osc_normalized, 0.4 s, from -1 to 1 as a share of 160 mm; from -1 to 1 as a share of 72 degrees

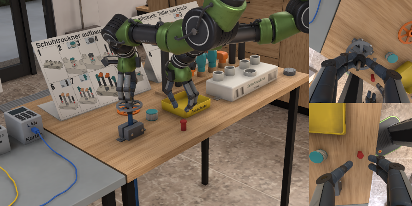R 389 -153 92, -8 0 -100, -92 38 8, 36, tips 0 -27 146, 12 26 147, -12 26 147. L 547 -86 136, 0 10 -99, -2 -99 -10, 18, tips 0 18 144, 12 -17 146, -12 -17 146. Base. Camera 90 1125 685, 27 -87 -41, -96 -27 -5

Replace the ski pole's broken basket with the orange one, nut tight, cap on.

[0.000, 0.000, 0.000, 0.000, 0.000, 0.000, 0.42, 0.000, 0.000, 0.000, 0.000, 0.000, 0.000, 0.000, 0.000, 0.000, 0.004, -0.004, 0.002, -0.005, 0.000, 0.114, 0.95, 0.000, 0.000, 0.000, 0.000, 0.000, 0.000, 0.000, 0.000, 0.000, 0.000, 0.000, 0.000]
